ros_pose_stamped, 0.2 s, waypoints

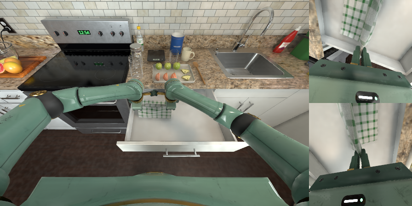R 502 -84 170, 30 0 -95, 95 1 30, 7. L 500 90 170, 31 0 -95, -95 0 -31, 7. Base. Head 0 52. Camera 119 0 681, 62 0 -79, 0 -100 0
right_pose: {position: {x: 0.5020, y: -0.0839, z: 0.1704}, orientation: {x: 0.696, y: 0.701, z: 0.106, w: 0.111}}
right_gripper: {position: 0.0073}
left_pose: {position: {x: 0.5001, y: 0.0898, z: 0.1698}, orientation: {x: -0.697, y: 0.700, z: -0.110, w: 0.109}}
left_gripper: {position: 0.0067}
base: {forward: 0.0000, left: 0.0000, turn_left: 0.000}
head: {pan: 0.001, tilt: 0.908}

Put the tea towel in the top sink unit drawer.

right_pose: {position: {x: 0.4905, y: -0.0838, z: 0.1585}, orientation: {x: 0.701, y: 0.701, z: 0.089, w: 0.100}}
right_gripper: {position: 0.0060}
left_pose: {position: {x: 0.4885, y: 0.0908, z: 0.1584}, orientation: {x: -0.699, y: 0.702, z: -0.097, w: 0.095}}
left_gripper: {position: 0.0049}
base: {forward: 0.0001, left: 0.0000, turn_left: -0.001}
